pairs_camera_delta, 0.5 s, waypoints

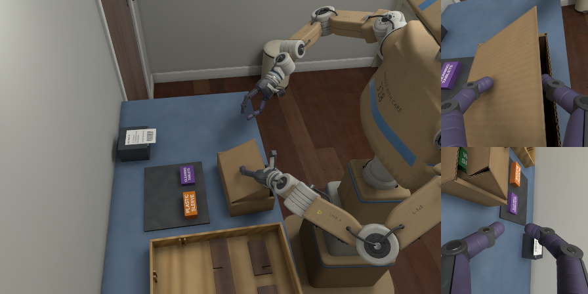R 97 -124 1263, -60 79 -10, -52 -49 -70, 24, tips 0 -20 146, 0 20 147. L 112 71 1181, -35 -20 92, 94 -6 35, 55, tips 0 38 146, 0 -34 147. Base. Camera 1041, 0 -66 -75

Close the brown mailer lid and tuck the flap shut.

R: position x=+0 y=+0 z=+0 grip=-1 index index_x=+0 index_y=+0 index_z=+0 | L: position x=+0 y=+3 z=+3 rotation rx=-0.4 ry=-1.0 rz=+0.9 grip=-12 thumb thumb_x=+0 thumb_y=-1 thumb_z=+0 index index_x=+0 index_y=+3 index_z=+0 | base forward=+0 left=+0 turn_left=-0.1
